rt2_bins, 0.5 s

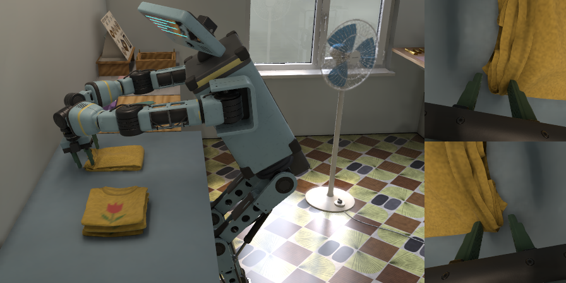R 617 -84 31, -23 8 -97, 97 1 -23, 42. L 614 63 28, -24 -7 -97, -97 3 23, 42. Base. Camera 228 1772 853, -6 -91 -40, -100 7 0

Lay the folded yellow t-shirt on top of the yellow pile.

0 128 128 128 128 128 128 159 128 128 125 128 128 128 158 128 128 128
